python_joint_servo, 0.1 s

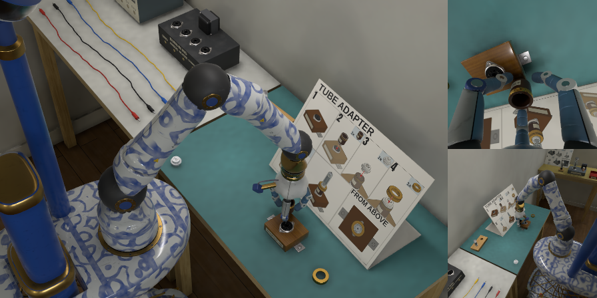R joints 20 30 2 114 -2 36 -59, 454 -133 44, -1 0 -100, 75 66 -1, 38, tips 0 -27 146, 23 13 146, -24 13 147. Torso joints 527. Base. Camera -248 -885 1423, 37 55 -75, 84 -55 0
arm.servo_j([0.354, 0.532, 0.034, 1.994, -0.033, 0.628, -1.024])
arm.gripper.move(0.038)
arm.move_thumb(0.000, -0.027, 0.146)
arm.move_index(0.023, 0.013, 0.146)
arm.move_middle(-0.024, 0.013, 0.147)
torso.move(0.527)
base.move(0.000, 0.000, 0.000)

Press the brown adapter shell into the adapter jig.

arm.servo_j([0.363, 0.534, 0.037, 1.997, -0.028, 0.624, -1.033])
arm.gripper.move(0.044)
arm.move_thumb(0.000, -0.036, 0.148)
arm.move_middle(-0.023, 0.013, 0.146)
